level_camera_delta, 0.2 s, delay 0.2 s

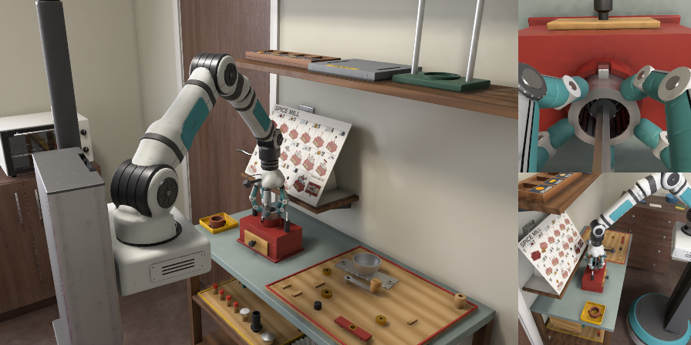R 38 670 1490, 2 100 0, 25 -1 97, 53, tips 0 -34 145, 32 -10 145, 20 27 145, -20 28 145, -32 -11 145. Camera 818, 0 34 94, 100 0 0

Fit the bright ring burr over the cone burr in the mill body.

R500506499500500500485t500521490i469507482m483477486r519476485l529508485
